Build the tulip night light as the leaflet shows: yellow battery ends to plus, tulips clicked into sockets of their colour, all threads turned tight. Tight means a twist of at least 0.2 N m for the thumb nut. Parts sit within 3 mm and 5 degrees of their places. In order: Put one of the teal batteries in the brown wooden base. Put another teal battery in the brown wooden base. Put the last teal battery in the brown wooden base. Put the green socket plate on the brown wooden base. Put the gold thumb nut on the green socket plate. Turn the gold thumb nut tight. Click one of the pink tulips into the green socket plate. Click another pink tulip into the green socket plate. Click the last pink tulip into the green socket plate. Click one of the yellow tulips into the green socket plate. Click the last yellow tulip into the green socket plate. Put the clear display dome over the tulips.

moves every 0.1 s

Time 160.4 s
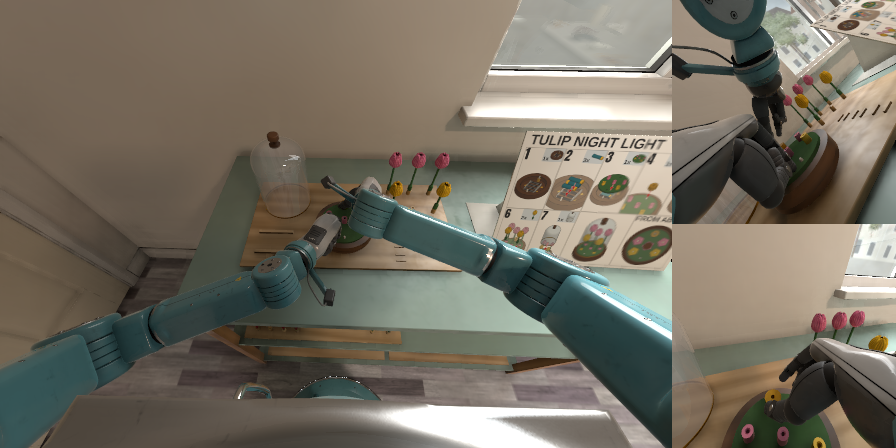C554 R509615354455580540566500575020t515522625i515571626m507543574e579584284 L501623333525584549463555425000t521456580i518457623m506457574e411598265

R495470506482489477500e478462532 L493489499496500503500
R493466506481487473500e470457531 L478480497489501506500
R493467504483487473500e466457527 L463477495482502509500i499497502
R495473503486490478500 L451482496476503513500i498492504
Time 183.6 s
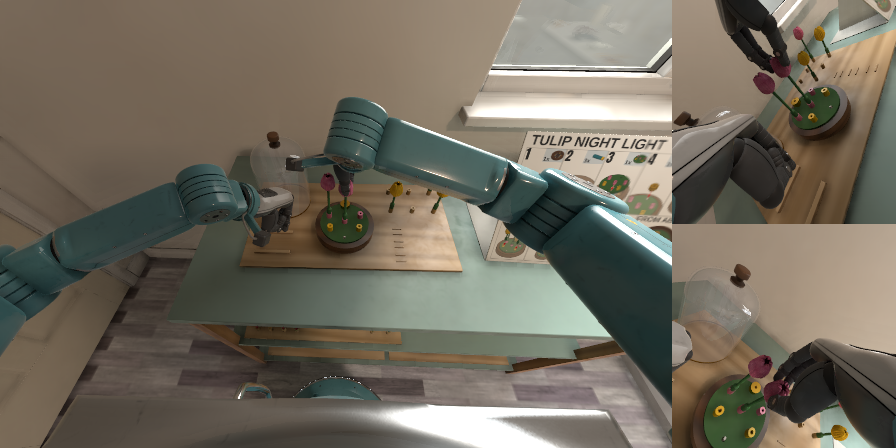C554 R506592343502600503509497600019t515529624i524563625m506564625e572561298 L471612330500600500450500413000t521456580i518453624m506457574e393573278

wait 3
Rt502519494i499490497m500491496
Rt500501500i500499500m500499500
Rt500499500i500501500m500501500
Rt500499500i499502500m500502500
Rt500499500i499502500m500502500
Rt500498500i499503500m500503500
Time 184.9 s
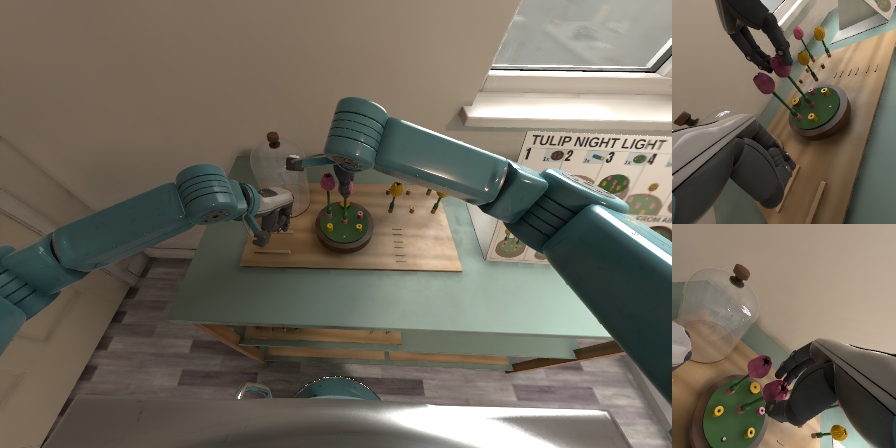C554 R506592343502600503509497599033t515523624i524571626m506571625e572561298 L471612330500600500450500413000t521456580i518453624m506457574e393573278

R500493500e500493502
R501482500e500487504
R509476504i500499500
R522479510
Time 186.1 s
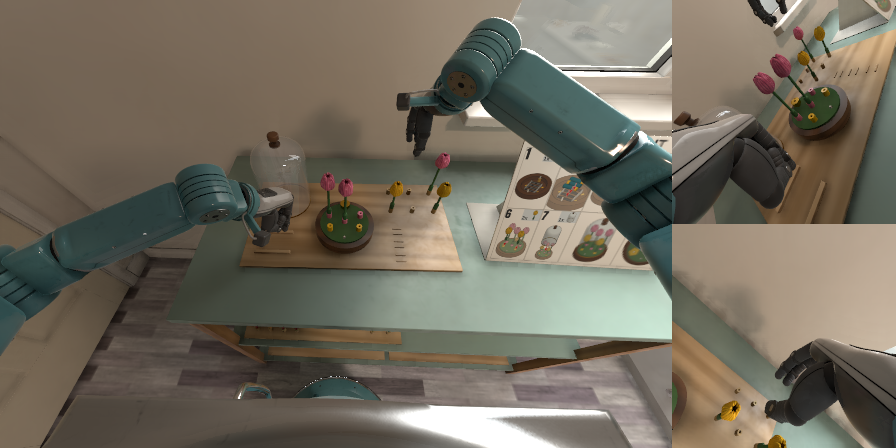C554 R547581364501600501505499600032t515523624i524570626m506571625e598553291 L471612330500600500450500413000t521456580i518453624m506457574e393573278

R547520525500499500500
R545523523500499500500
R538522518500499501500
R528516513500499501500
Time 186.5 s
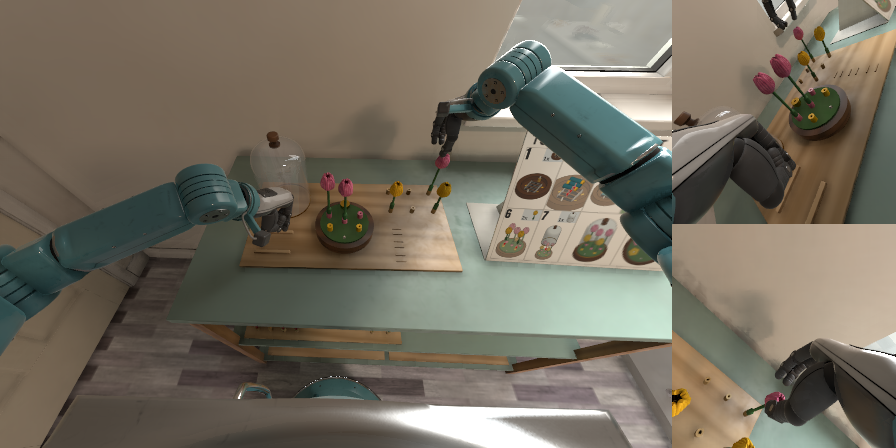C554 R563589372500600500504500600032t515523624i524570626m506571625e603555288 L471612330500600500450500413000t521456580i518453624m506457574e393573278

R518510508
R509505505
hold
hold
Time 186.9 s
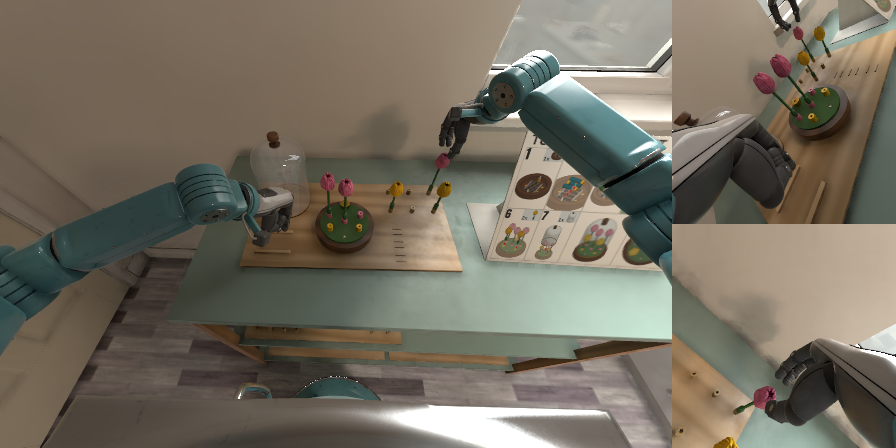C554 R570592376500600500503500600032t515523624i524570626m506571625e603556287 L471612330500600500450500413000t521456580i518453624m506457574e393573278

R500500500
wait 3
R500508500
R499516500
R499519500e500504498
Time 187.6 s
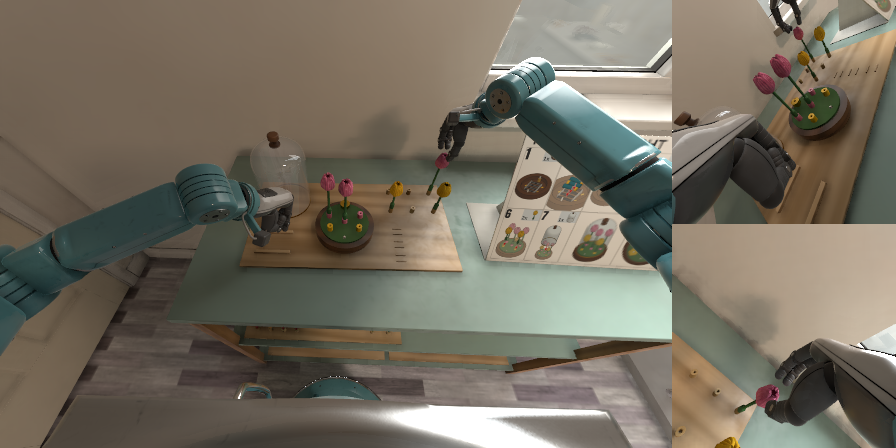C554 R570596376500600500503500600032t515523624i524570626m506571625e603557287 L471612330500600500450500413000t521456580i518453624m506457574e393573278

R500516500
R501509500500500500500
hold
hold
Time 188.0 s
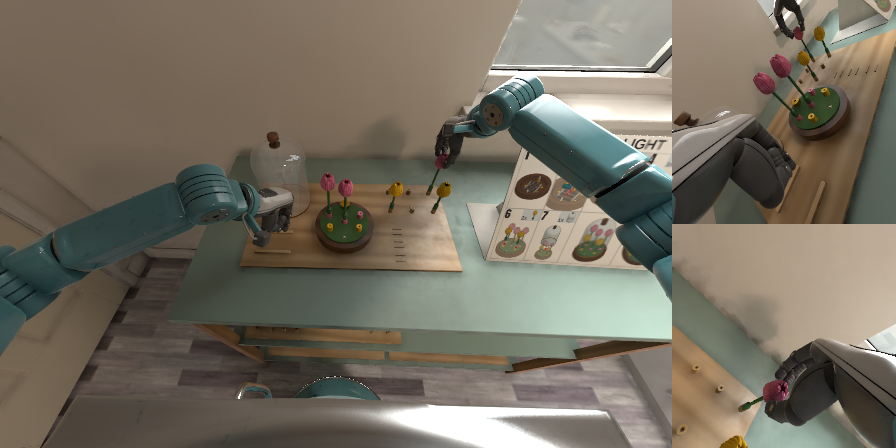C554 R570600376500600500503500600032t515523624i524570626m506571625e603558286 L471612330500600500450500413000t521456580i518453624m506457574e393573278

hold
Rt500504500i500494500m500495500
hold
Rt500504500i500494500m500495500
Rt500499500i500498500m500495500
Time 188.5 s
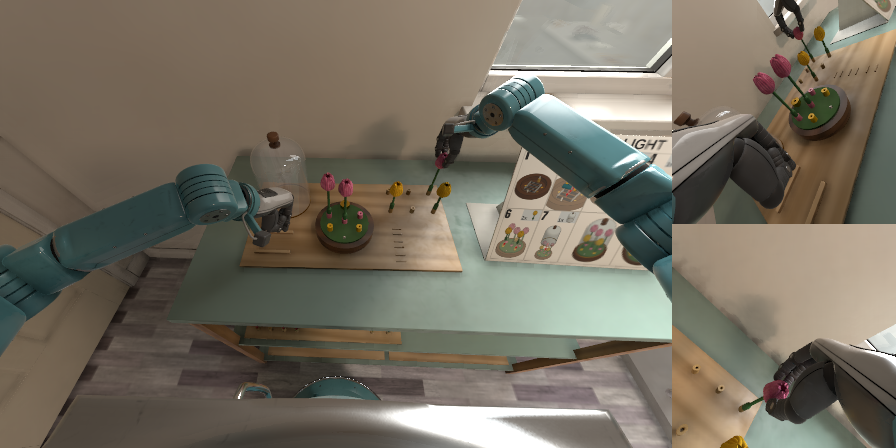C554 R570600376500600500503500600025t515525624i524565626m506566625e603558286 L471612330500600500450500413000t521456580i518453624m506457574e393573278

Rm500495500
Rm500497500
Rt502516496i499491497m500495497
Rt503528491i498486495m500491495
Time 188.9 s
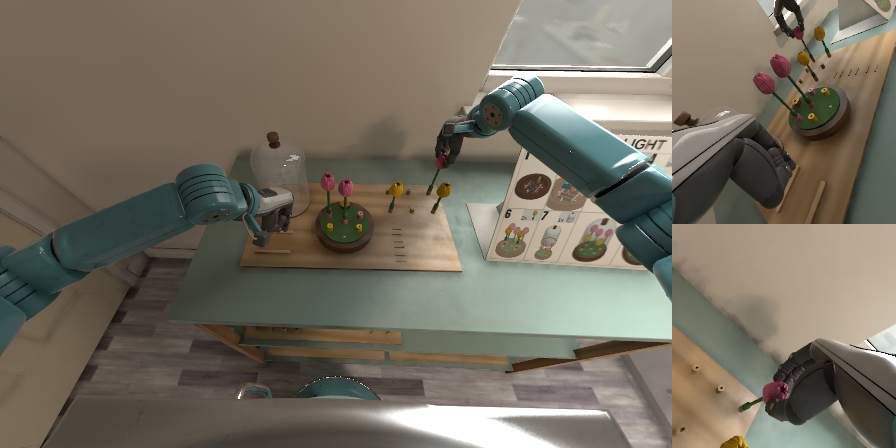C554 R570600376500600500503500600024t515524624i524563626m506563625e603558286 L471612330500600500450500413000t521456580i518453624m506457574e393573278

R499494499t502525492i498488496
R498483499t503527491i498486495m499489495
R488477498500499500500
R471481496500497500500t503527491
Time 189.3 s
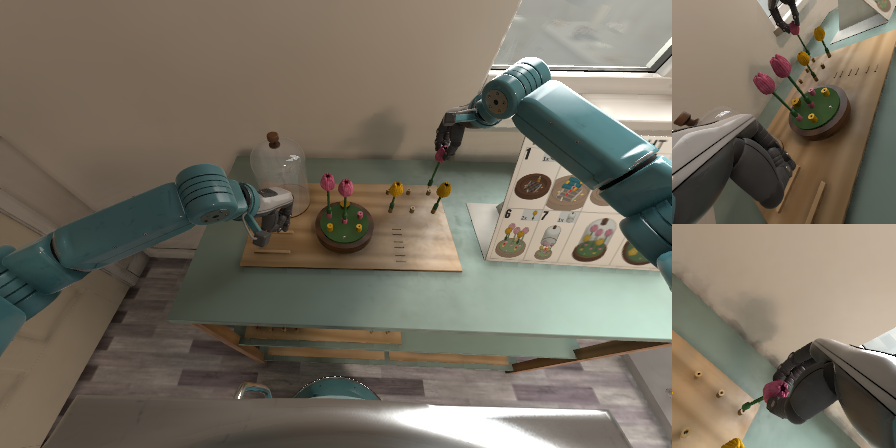C554 R567594375500600500502500600020t515528624i525563625m506562624e603556287 L471612330500600500450500413000t521456580i518453624m506457574e393573278

R456486493500496500500i497485495m500489495
R448488492500495499500t503528490
R446488489500494499500m500488495
R446488485499494500500t504530488i496483494m500487494
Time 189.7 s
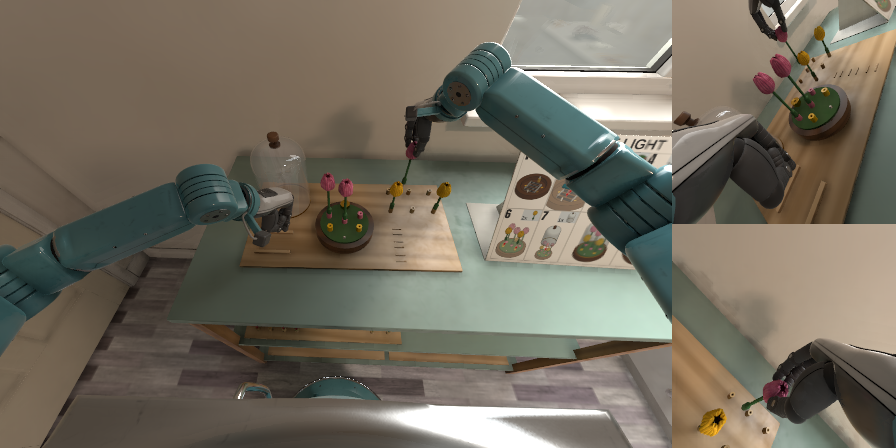C554 R545589371500600500494500600020t515528624i525563625m506562625e595556292 L471612330500600500450500413000t521456580i518453624m506457574e393573278

R449489479499495501500t504534486i496481493m499485493e483496510
R453491472500494500500i496481492
R458496465500495500500t505535485i496480492m499484492
R462500460500496500500
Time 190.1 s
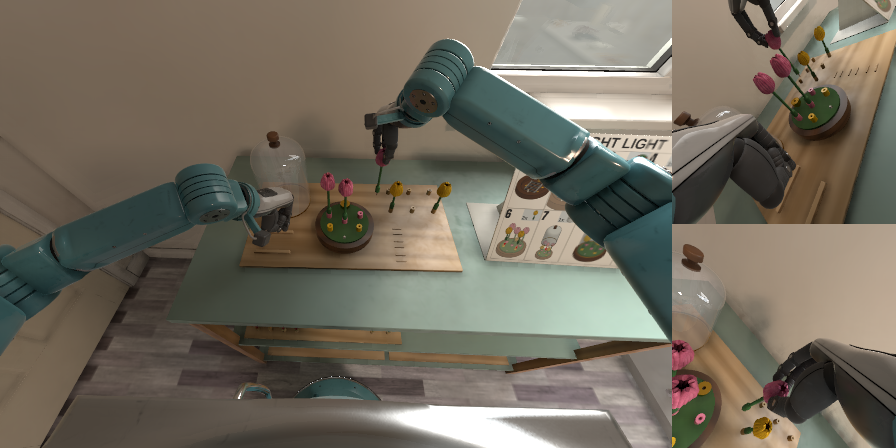C554 R527585360500600500487500599019t514528624i524562625m505562625e589555295 L471612330500600500450500413000t521456580i518453624m506457574e393573278

R469503463499497500500
R478503473499497500500
R487502484
R493501492
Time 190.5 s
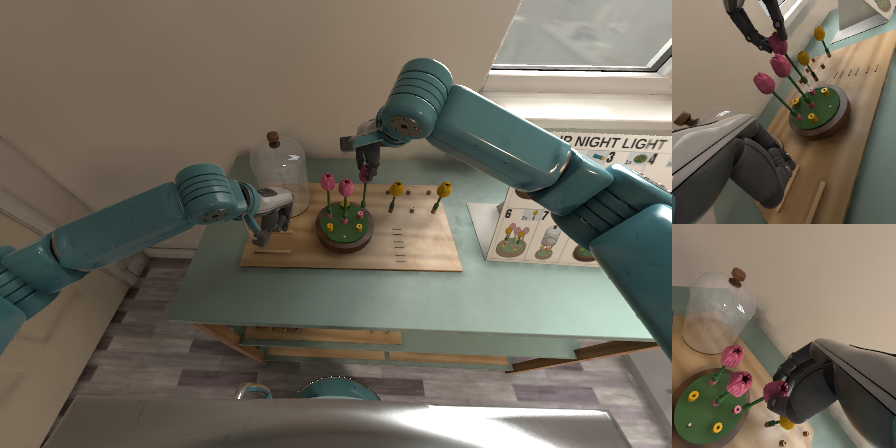C554 R517586348500600500484500599019t514528624i524562625m505562625e586558296 L471612330500600500450500413000t521456580i518453624m506457574e393573278

R497500496
hold
hold
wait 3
R499503501
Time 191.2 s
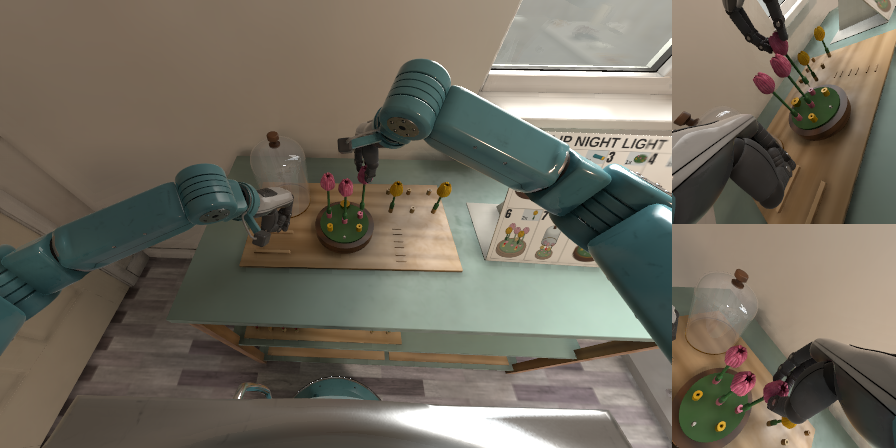C554 R517586347500600500484500599019t514528624i524562625m505562625e586558296 L471612330500600500450500413000t521456580i518453624m506457574e393573278

R498505502
R498505502
R500503501
R500503500
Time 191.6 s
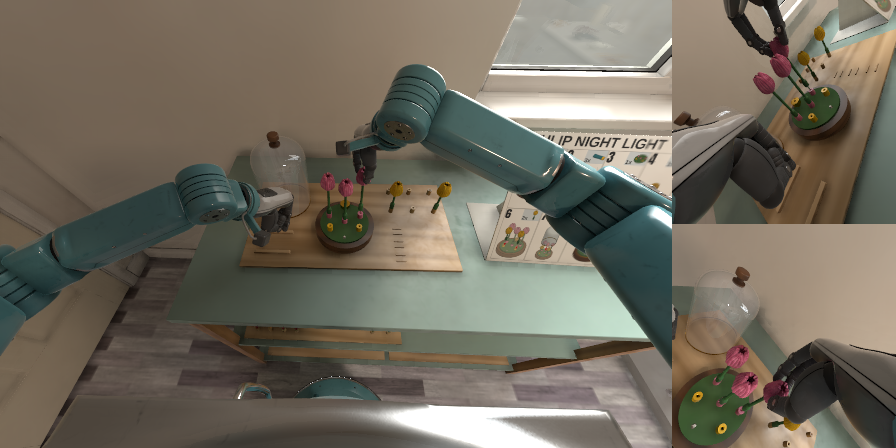C554 R516588348500600499484501599019t514528624i524562625m505562625e585559296 L471612330500600500450500413000t521456580i518453624m506457574e393573278

R500504500
R500505500
R500505500
hold
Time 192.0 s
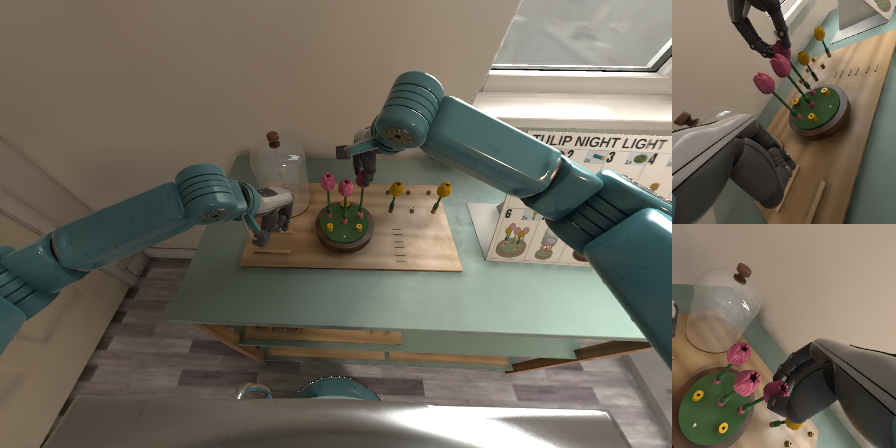C554 R516590348500600500484501599019t514528624i524562625m505562625e585560295 L471612330500600500450500413000t521456580i518453624m506457574e393573278

R500501500
hold
hold
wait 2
R500506500
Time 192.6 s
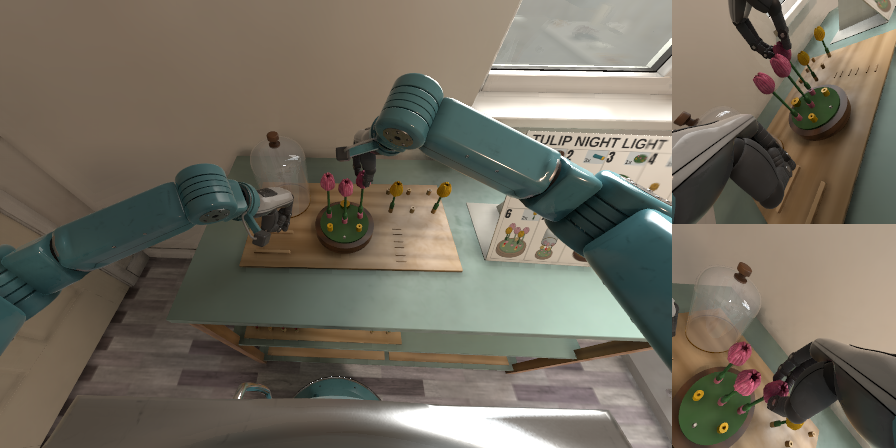C554 R516590348500600500484500599019t514528624i524562625m505562625e585560295 L471612330500600500450500413000t521456580i518453624m506457574e393573278

R500511500
R500514500
R501515499500500500500
R501516499
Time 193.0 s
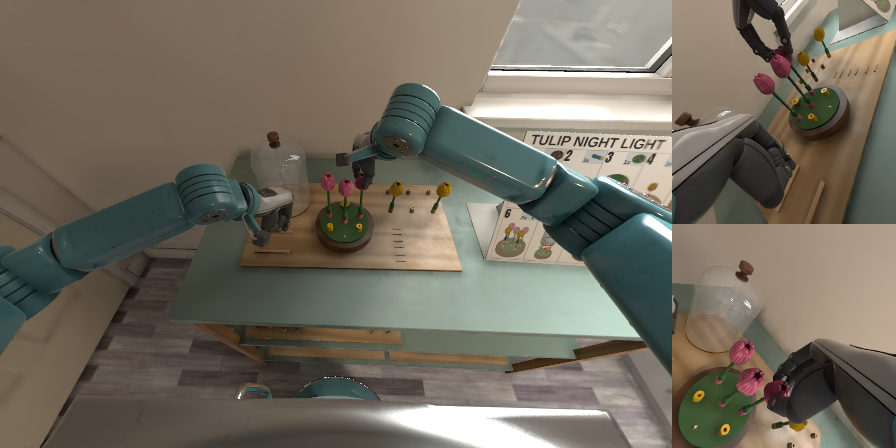C554 R516592349500600501484499599019t514528624i524563625m504562624e586561295 L471612331500600500450500413000t521456580i518453624m506457574e393573279

R501514500
R501508500e501499500
R501502500
R501500500
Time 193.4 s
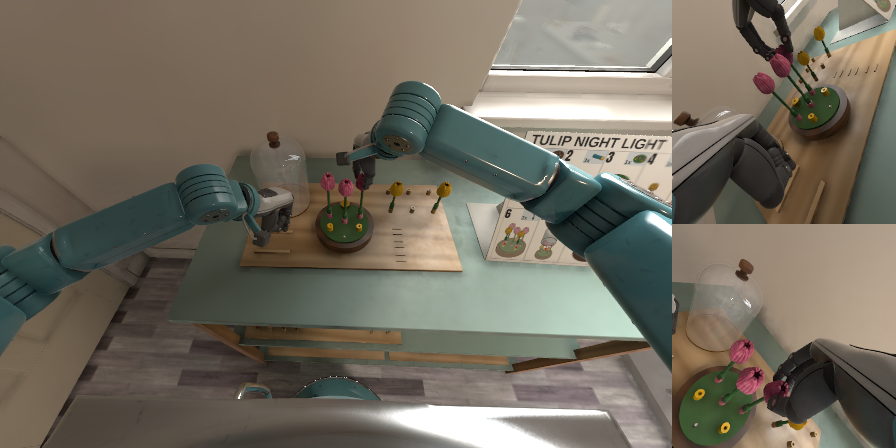C554 R516592348500600500484500599019t514528624i524562625m504562624e586560295 L471612330500600500450500413000t521456580i518453624m506457574e393573278

R500499500
R500499500
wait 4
Rt502519494i498490497m501492497
Rt500499500i500499500m500499500
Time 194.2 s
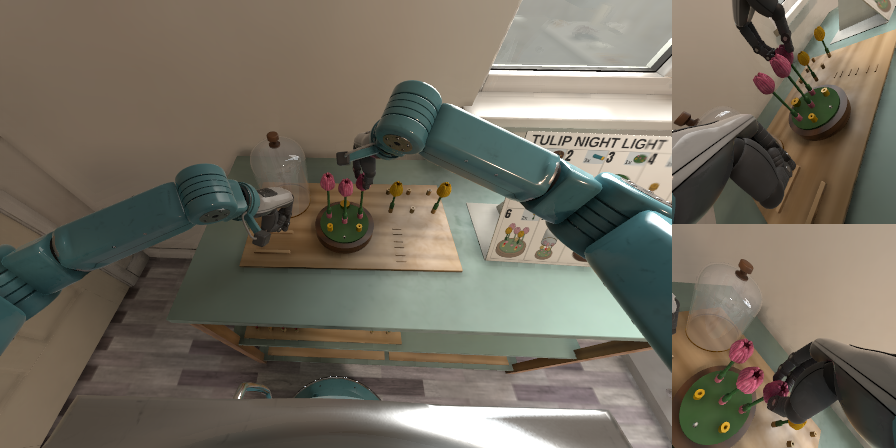C554 R516592348500600500484500599019t514528624i524563626m505562625e586560295 L471612330500600500450500413000t521456580i518453624m506457574e393573278

Ri500501500m500501500
Rt500499500i500502500m499502500
Rt500499500i500502500m500502500
Rt500499500i500503500m500503500
Rt501496500i500506500m501506500
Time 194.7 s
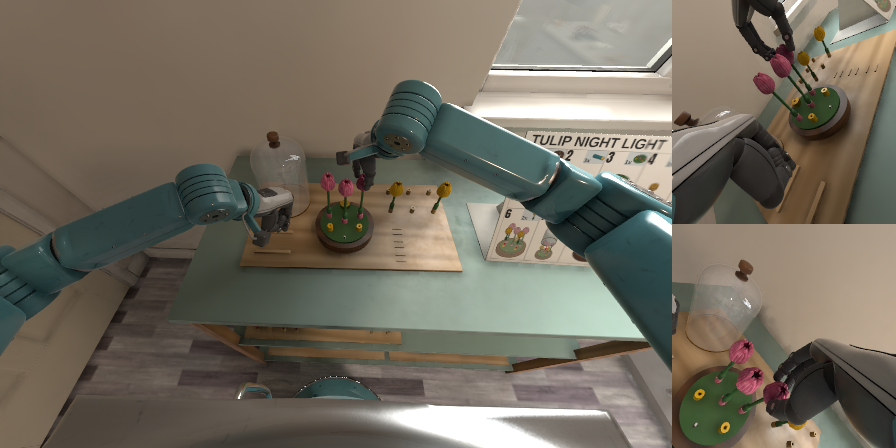C554 R516592348500600500484500599025t514525624i524565626m504564625e586560295 L471612330500600500450500413000t521456580i518453624m506457574e393573278

Rm501505500
Rt501498500m501504500
Rt501501500m501502500
R500494500
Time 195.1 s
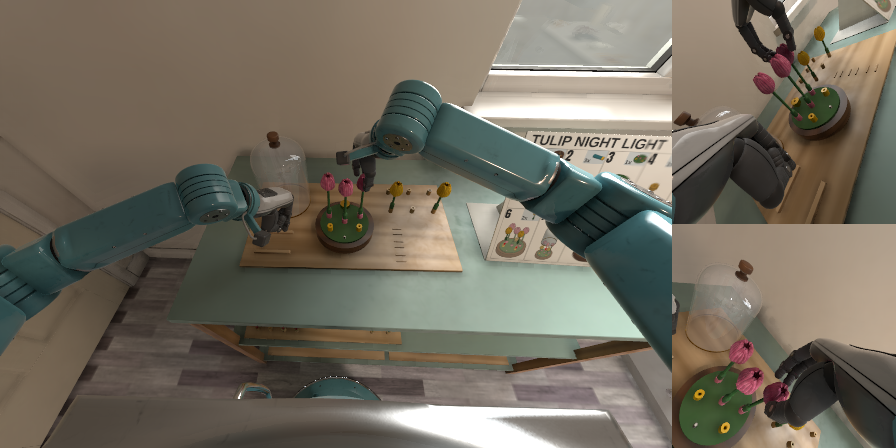C554 R516592348500600500484500599033t515522624i524571626m505570625e586560295 L471612330500600500450500413000t521456580i518453624m506457574e393573278

R501483500
R507480502500496500500
R518485505500491500500
R527500510500487500500
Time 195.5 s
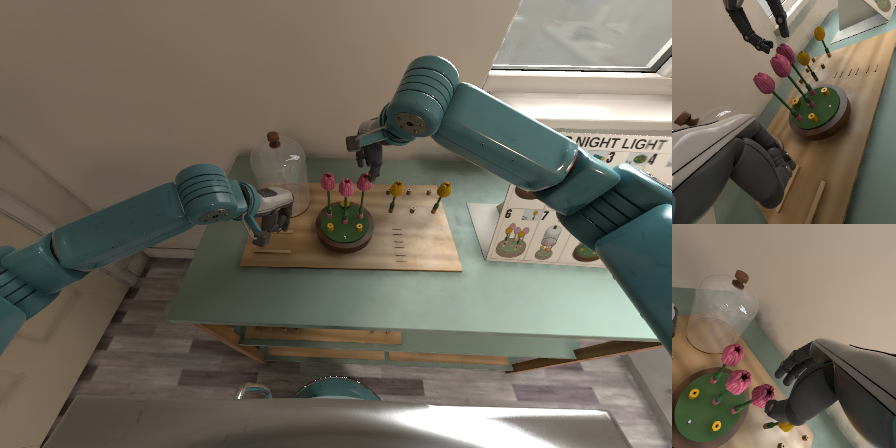C554 R520585349500600500478500597032t515523624i524571626m506571625e589557295 L471612330500600500450500413000t521456580i518453624m506457574e393573278

R532516516500486500500
R533529519500487500500
R533533518500488500500
R529529514500490501500
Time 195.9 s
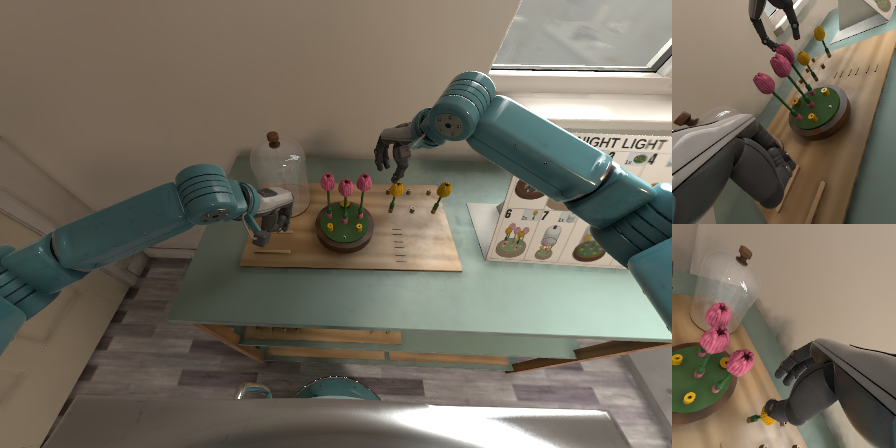C554 R533595356500600500459500591032t515523624i524571626m506571625e599560288 L471612330500600500450500413000t521456580i518453624m506457574e393573278

R521521510500493501500
R512512506500496500500
R506507503
hold
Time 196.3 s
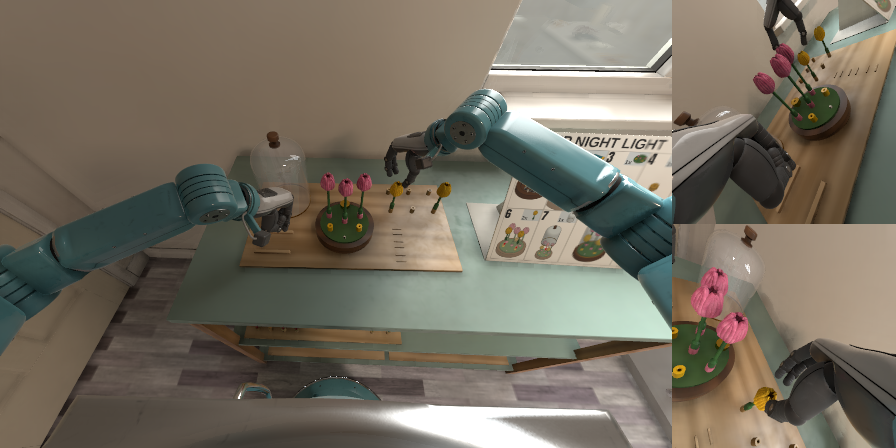C554 R539601359500600500453500588032t515523624i524571626m506571625e601562286 L471612330500600500450500413000t521456580i518453624m506457574e393573278

hold
R500500500
hold
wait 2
R500508500500499500500
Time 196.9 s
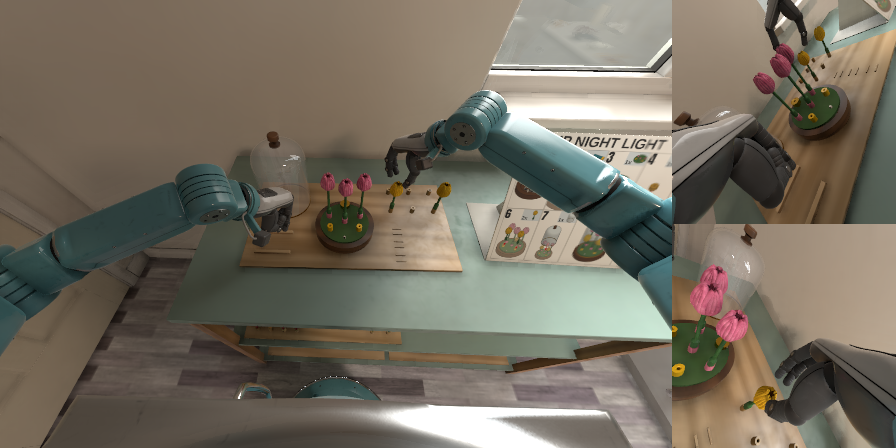C554 R540602359500600500453500588032t515523624i524571626m506571625e601562286 L471612330500600500450500413000t521456580i518453624m506457574e393573278

R500516500
R500519500
R500515500e500503498
R500509500
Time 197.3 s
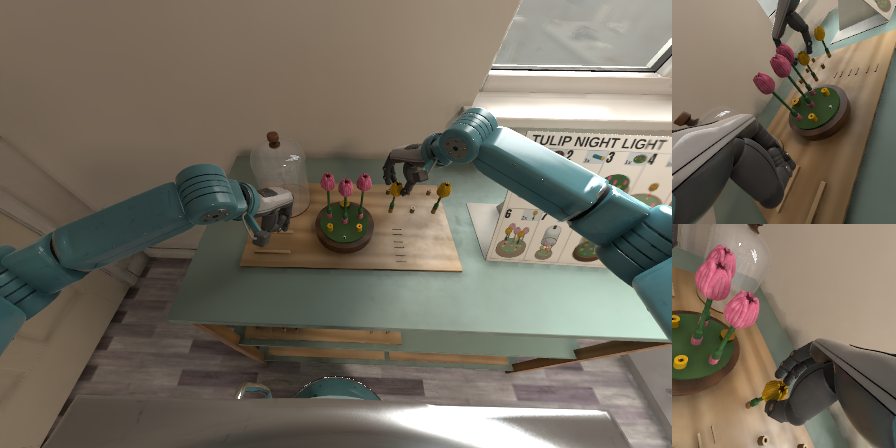C554 R540609359500600500452500588032t515523624i524571626m506571625e601565285 L471612330500600500450500413000t521456580i518453624m506457574e393573278

hold
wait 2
Rt500502500i499496499m501498500
Rt500505500i499493499m501496500
Ri500494500
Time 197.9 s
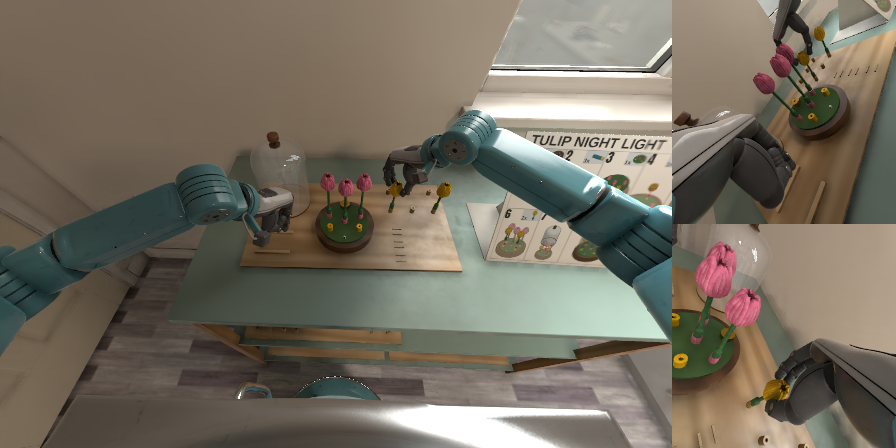C554 R540609359500600500452500588028t515525624i524567625m507569625e601565285 L471612330500600500450500413000t521456580i518453624m506457574e393573278

Rt500504500i500496500m500496500
Rt500499500i500502500m500496500
Rm500496500
Rt500501500i500499500m499500500
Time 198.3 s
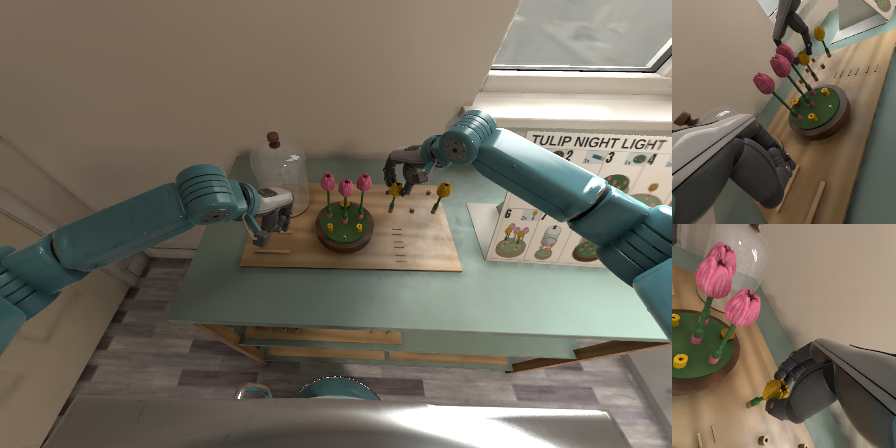C554 R540609359500600500452500588026t515525624i524567625m507565625e601565285 L471612330500600500450500413000t521456580i518453624m506457574e393573278

Rt501517496i499491498m499495498
Rt503528491i498485496m499490496
Rt502524492i498488496m500490496
R500498500t503525491i498486496m500488495
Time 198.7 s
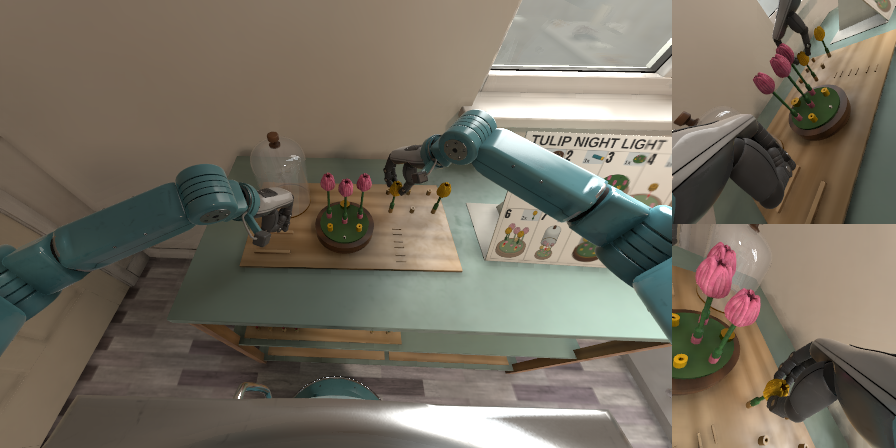C554 R540609359500600500452500588021t515529624i524565625m506564625e601565285 L471612330500600500450500413000t521456580i518453624m506457574e393573278

R499488498
R498478492500498500500
R493479474500491500500
R487487455500484500500
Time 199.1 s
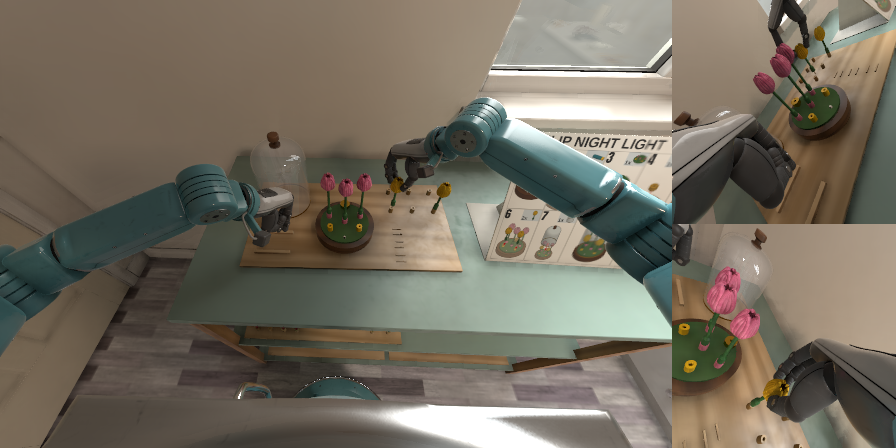C554 R538602354500600500447500585020t515529624i524565625m506564625e604562284 L471612330500600500450500413000t521456580i518453624m506457574e393573278

R481492444500480500500t502526490i497485495
R476492443500479500500t503530488i497483494m499486494
R468490447499480500500t504533486i497481493m499484493e503497499
R461489454499480500500t504534485m499483492
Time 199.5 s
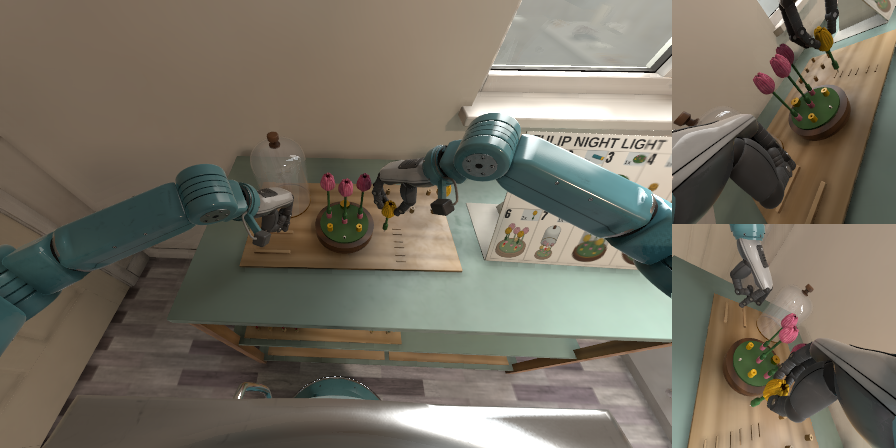C554 R530599334500600501428499569020t515530624i524565625m506564625e608562280 L471612330500600500450500413000t521456580i518453624m506457574e393573278

R455490472499480500500t504536484i496479492m499481492
R453492492499481500500
R454496515499482500500t504533486i496481493m500483492
R456499531500484501500t503527490i498485495m501487494
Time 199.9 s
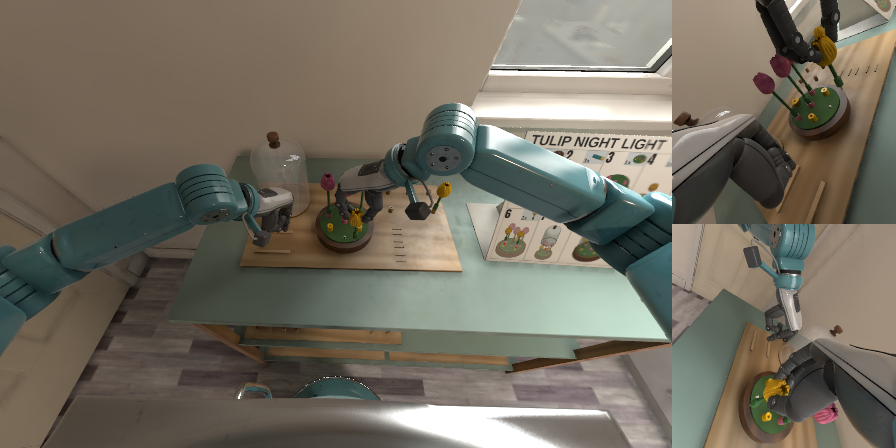C554 R509595327501600500410500543019t515529624i523564625m505563625e596562290 L471612330500600500451500413000t521456580i518453624m506457574e393573278

R465500532500488501500t503528489i498484495
R476500524500492500500t503532487i498482494m500485493
R487500514501495500500t503535485i497480493m499483492
R494501507t504537483i497480492m499482491
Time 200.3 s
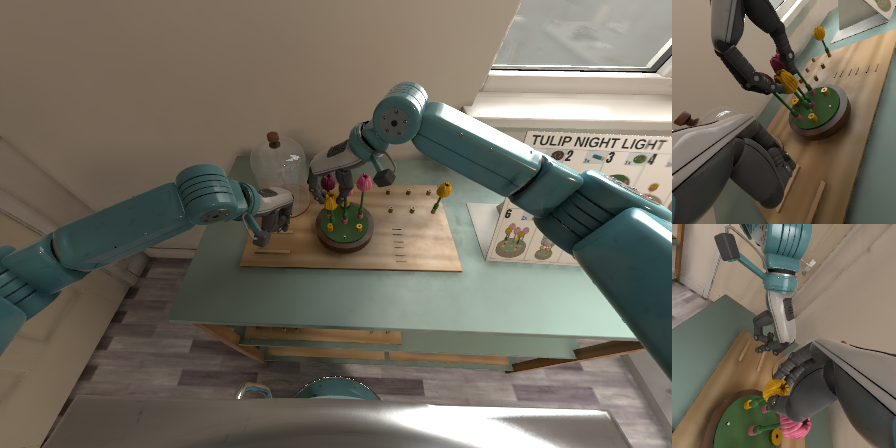C554 R498595337500600500405500530019t515529624i525563626m506563625e582560296 L471612330500600500451500413000t521456580i518453624m506457574e393573278

Rt503534485i496482493m499484492
Rt503527490i497486495m500487494
Rt503526490
R500500500
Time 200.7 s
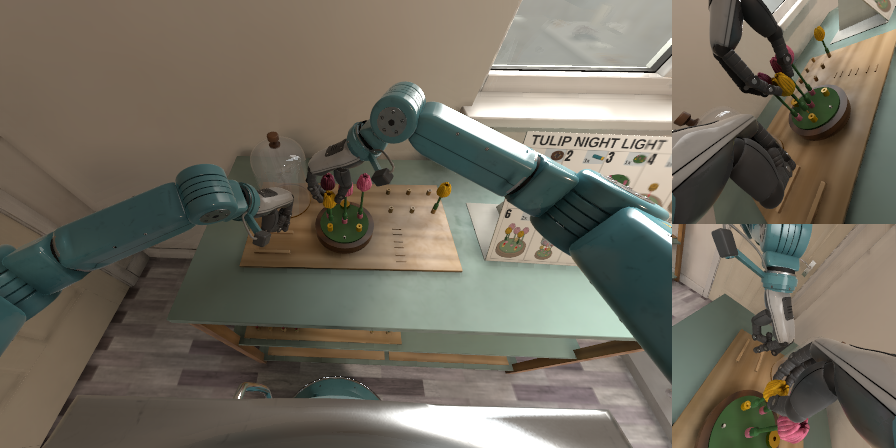C554 R497595338500600500405500530019t515529624i524563625m505563625e581560296 L471612330500600500450500413000t521456580i518453624m506457574e393573278

hold
hold
R500502500499500502500
R501503499498500504500
R501504499498500503500
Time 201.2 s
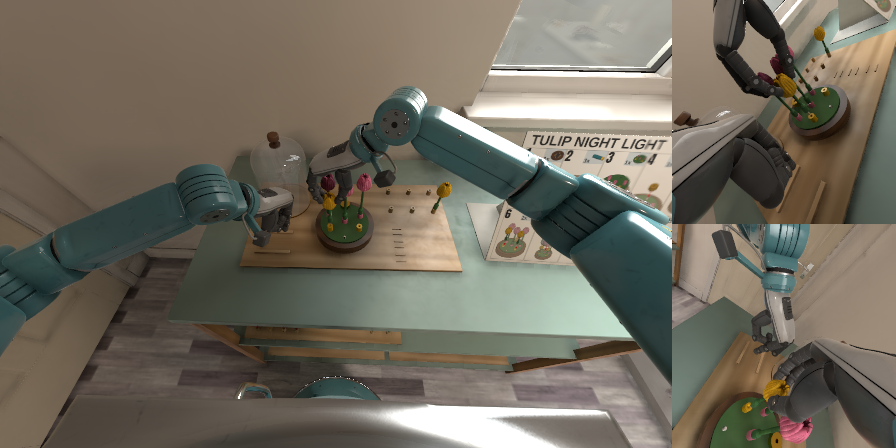C554 R497596338497600499405497530019t515529624i524563625m505563625e582562296 L471612330500600500450500413000t521456580i518453624m506457574e393573278

R500503500
R500503500
R500504500
R500505500
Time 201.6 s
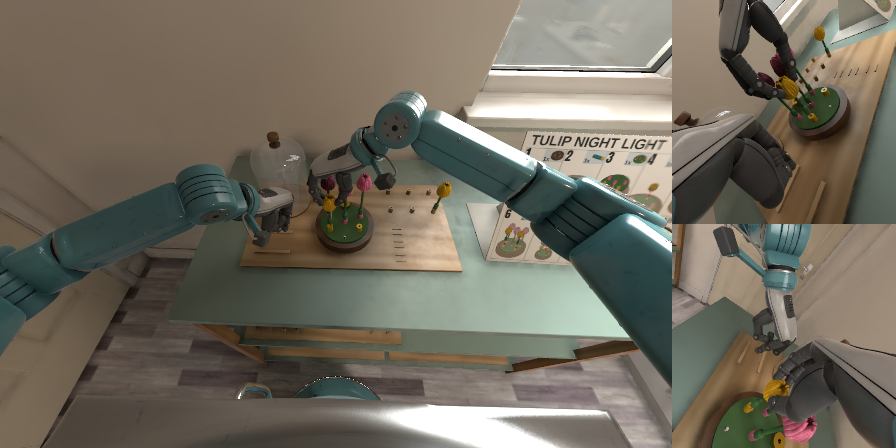C554 R497598338496600498405497530019t515529624i524563625m505563625e582563295 L471612330500600500450500413000t521456580i518453624m506457574e393573278

R500505500
R500503500
hold
hold
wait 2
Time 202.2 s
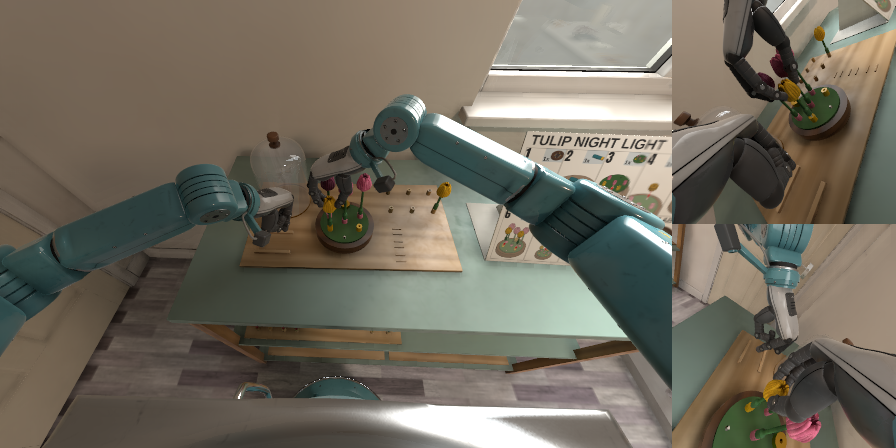C554 R497599338496600498405497530019t515529624i524563625m505563625e582563295 L471612330500600500450500413000t521456580i518453624m506457574e393573278

R500506500
R500511500
R500514500
R500515500t503528490i497484495m500486494
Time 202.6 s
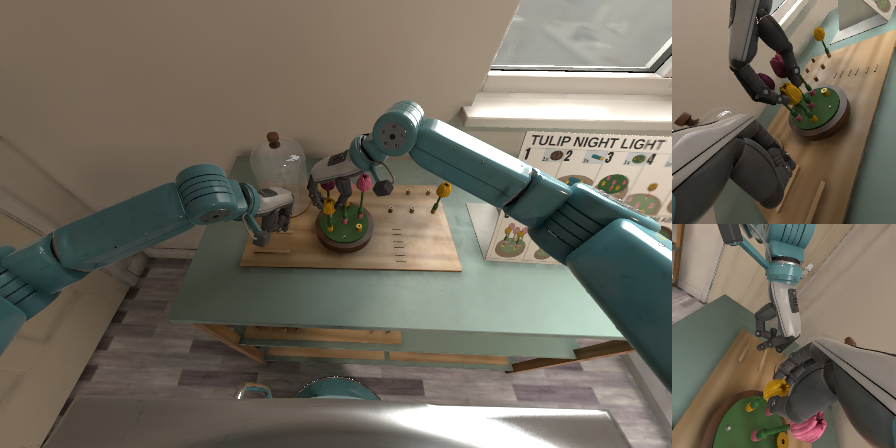C554 R497601338496600499405496530019t515529624i524563625m505563625e582564295 L471612331500600500450500413000t521456580i518453624m506457574e393573278

R501515500t503532488i497483494m500485493
R501514500t505536484i497482493m500484492
R502507499t505538483i496481493m500483492
R501501499
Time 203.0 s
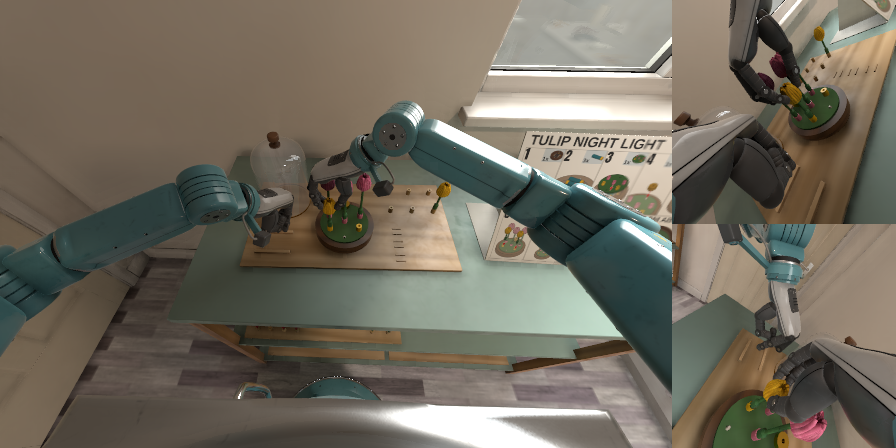C554 R497601338496600499405497530019t515529624i524563625m506563625e582565295 L471613330500600500450500413000t521456580i518453624m506457574e393573278

R500499500
R500499500
R500499500
R500499500t504531488i498484494m500485493
Rt503526490i498486495m500487494
hold
Rt503527490
Rt503529489i497485495m500486494
Rt504532487i497483494m500485493
Rt504535485i497482493m500483492
Rt503529489i497485495m499486494
Rt501510497i499495498m499495498
Rt500499500i499501500m500501500
